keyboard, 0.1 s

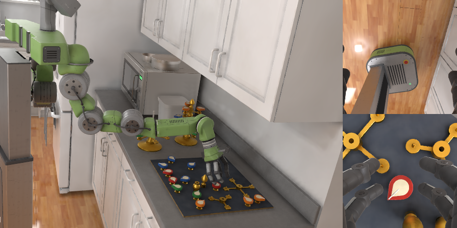R 327 821 1490, 44 86 -25, -50 0 -87, 46, tips 18 -31 147, 18 31 147, -18 31 147, -18 -31 147. L -680 857 2136, 0 100 0, 92 0 39, 126, tips 18 74 147, 18 -74 147, -18 -74 147, -18 74 147. Base. Camera 893, 4 35 94, 99 -13 0

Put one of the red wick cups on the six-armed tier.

R> a1 f6 s1
